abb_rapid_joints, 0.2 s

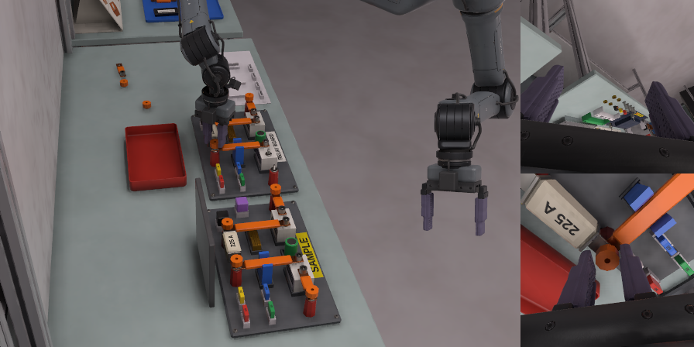R joints 55 38 -87 97 -74 -29 121, 400 -181 97, 1 0 -100, -39 92 0, 30. L joints -19 15 20 126 17 -89 -16, 363 505 237, 31 41 -86, -26 90 34, 94. Torso joints 628. Base. Camera 1332 897 1098, -57 -55 -61, -72 69 5
T_ROB_R: MoveAbsJ [55.5,37.7,-86.7,96.6,-73.6,-28.9,120.6], vmax, fine, tool0;
T_ROB_R: g_MoveTo 30.1;
T_ROB_L: MoveAbsJ [-18.5,15.0,20.2,126.1,16.7,-88.8,-16.1], vmax, fine, tool0;
T_ROB_L: g_MoveTo 94.0;
Set_torso [627.7];
Set_base [0.0,0.0,0.0];

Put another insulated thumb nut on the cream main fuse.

T_ROB_R: MoveAbsJ [56.6,38.3,-87.3,97.7,-74.0,-28.2,121.2], vmax, fine, tool0;
T_ROB_R: g_MoveTo 39.1;
T_ROB_L: MoveAbsJ [-18.5,15.0,20.2,126.1,16.7,-88.8,-16.0], vmax, fine, tool0;
Set_base [0.1,0.1,0.0];
